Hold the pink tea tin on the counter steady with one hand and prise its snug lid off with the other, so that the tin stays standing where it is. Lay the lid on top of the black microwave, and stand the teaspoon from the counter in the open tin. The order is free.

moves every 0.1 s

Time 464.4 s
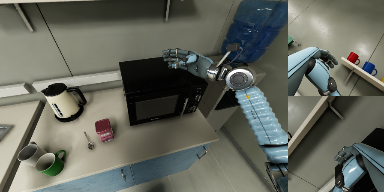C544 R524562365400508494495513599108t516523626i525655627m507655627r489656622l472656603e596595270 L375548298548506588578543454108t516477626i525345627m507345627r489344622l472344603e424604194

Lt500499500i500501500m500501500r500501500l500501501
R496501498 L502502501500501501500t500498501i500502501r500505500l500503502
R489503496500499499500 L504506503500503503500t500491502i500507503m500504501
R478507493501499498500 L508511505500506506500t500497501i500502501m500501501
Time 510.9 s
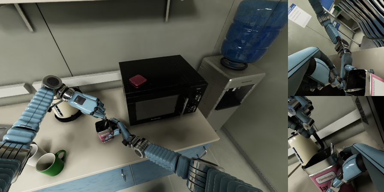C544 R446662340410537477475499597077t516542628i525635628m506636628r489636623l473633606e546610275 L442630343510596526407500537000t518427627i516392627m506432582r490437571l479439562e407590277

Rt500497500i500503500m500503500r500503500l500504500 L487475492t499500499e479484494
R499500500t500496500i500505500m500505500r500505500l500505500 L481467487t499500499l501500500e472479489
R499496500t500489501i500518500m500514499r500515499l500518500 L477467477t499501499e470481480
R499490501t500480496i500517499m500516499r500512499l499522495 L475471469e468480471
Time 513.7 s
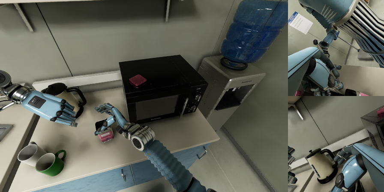C544 R447622332410537477475500597108t516524627i525654627m506654628r489655623l472655603e551618254 L424608320510596526407500537000t517429626i517393627m507431581r491437572l479439563e385576255

done
